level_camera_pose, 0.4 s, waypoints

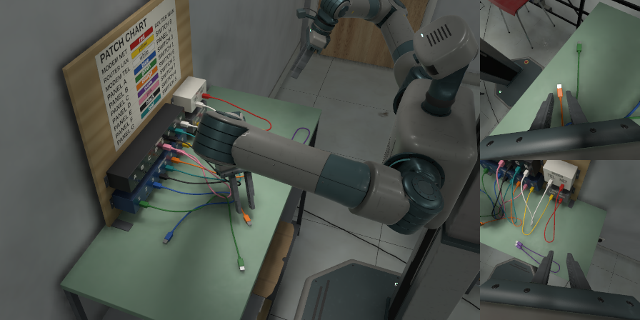R 205 794 1334, -37 93 3, 9 1 100, 34. L 36 1007 901, 17 91 -38, -91 0 -41, 32. Base. Camera 1054, 1 67 74, 100 -2 0
R551699583463593503509501600034 L509752475517591462409500459032 B500500500

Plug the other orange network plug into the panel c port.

R551699584 L510759473515591461408499461032
